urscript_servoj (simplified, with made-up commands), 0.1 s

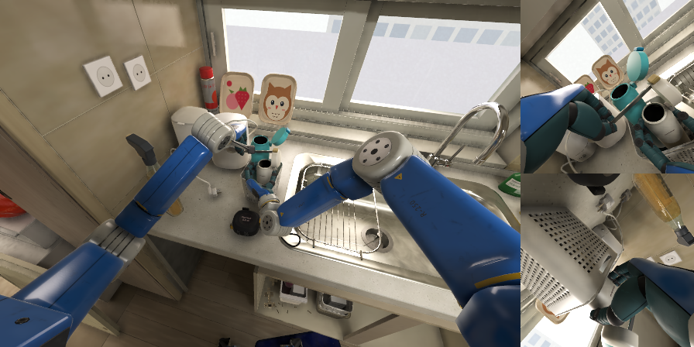R joints 82 21 -125 87 -24 -82 53, 667 -2 1081, 93 -35 7, 35 94 1, 52, tips 16 15 124, 22 82 125, 3 81 125. L joints 43 23 -27 98 19 -76 35, 676 75 1161, 23 -11 -97, -96 15 -24, 0, tips 14 -39 124, 19 -52 125, 3 -52 125. Torso joints 799. Base. Head 0 45. Camera 137 22 1594, 71 -1 -71, 0 -100 1
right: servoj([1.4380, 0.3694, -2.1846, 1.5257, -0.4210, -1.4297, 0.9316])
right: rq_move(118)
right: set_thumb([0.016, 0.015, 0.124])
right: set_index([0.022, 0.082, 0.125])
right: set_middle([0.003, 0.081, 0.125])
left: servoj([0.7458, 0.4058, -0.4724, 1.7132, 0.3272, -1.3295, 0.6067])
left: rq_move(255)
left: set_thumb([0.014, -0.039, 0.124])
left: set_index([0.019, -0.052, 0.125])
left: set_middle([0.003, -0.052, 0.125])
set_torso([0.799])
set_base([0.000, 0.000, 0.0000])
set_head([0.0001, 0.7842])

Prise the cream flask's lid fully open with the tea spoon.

right: servoj([1.4384, 0.3703, -2.1874, 1.5264, -0.4184, -1.4252, 0.9284])
right: rq_move(157)
right: set_thumb([0.016, 0.048, 0.115])
right: set_index([0.021, 0.059, 0.121])
right: set_middle([0.003, 0.072, 0.123])
left: servoj([0.7989, 0.3913, -0.5304, 1.7083, 0.2636, -1.3991, 0.6033])
left: set_thumb([0.017, -0.059, 0.116])
left: set_index([0.019, -0.038, 0.119])
left: set_middle([0.004, -0.045, 0.121])
set_base([0.000, 0.000, 0.0001])
